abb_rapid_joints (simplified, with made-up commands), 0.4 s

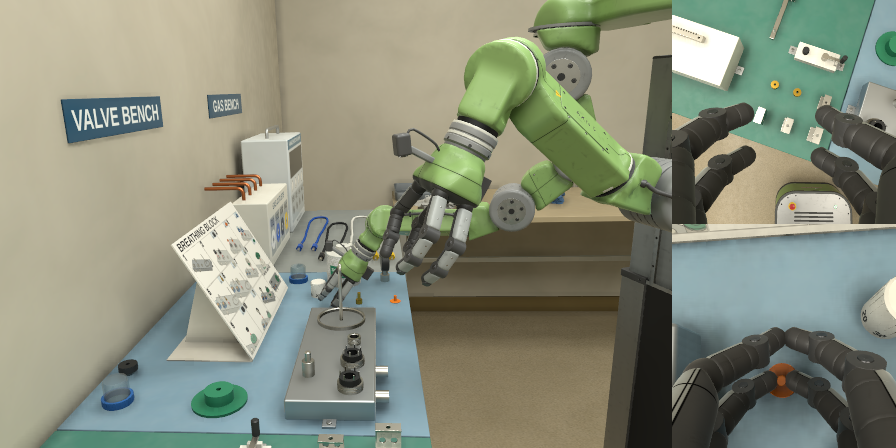R joints 34 -16 51 51 26 -61 90, 532 -467 880, 54 -21 -82, -37 -93 0, 0, tips 19 -5 147, 18 8 147, -18 8 147, -18 -13 147. L joints 0 -22 96 55 44 -125 134, 572 196 1200, 49 0 -87, 0 -100 0, 44, tips 18 30 146, 18 -30 147, -18 -30 147, -18 30 147. Torso joints 834. Base. Camera 797 769 1407, -22 -94 -25, -97 24 -3
T_ROB_R: MoveAbsJ [34.4,-15.8,50.9,51.4,26.0,-61.4,90.2], v10, fine, tool0;
T_ROB_R: g_MoveTo 0.0;
T_ROB_R: Set_thumb [18.8,-5.4,146.8];
T_ROB_R: Set_index [18.4,7.8,147.2];
T_ROB_R: Set_middle [-18.4,8.0,146.7];
T_ROB_R: Set_ring [-18.4,-12.9,147.0];
T_ROB_L: MoveAbsJ [0.0,-21.7,96.4,55.0,44.1,-125.2,133.9], v10, fine, tool0;
T_ROB_L: g_MoveTo 43.6;
T_ROB_L: Set_thumb [18.3,29.9,146.4];
T_ROB_L: Set_index [18.4,-29.8,146.5];
T_ROB_L: Set_middle [-18.4,-29.8,146.8];
T_ROB_L: Set_ring [-18.4,29.8,146.7];
Set_torso [833.6];
Set_base [0.0,0.0,0.0];

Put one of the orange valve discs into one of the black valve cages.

T_ROB_R: MoveAbsJ [34.4,-17.5,53.8,53.1,26.7,-64.8,91.9], v50, fine, tool0;
T_ROB_R: Set_thumb [18.8,-2.1,144.9];
T_ROB_R: Set_index [18.4,4.0,144.4];
T_ROB_R: Set_middle [-18.4,1.5,144.9];
T_ROB_R: Set_ring [-18.4,-6.5,145.0];
T_ROB_L: g_MoveTo 43.5;
T_ROB_L: Set_thumb [18.3,29.4,146.7];
T_ROB_L: Set_middle [-18.4,-30.2,146.9];
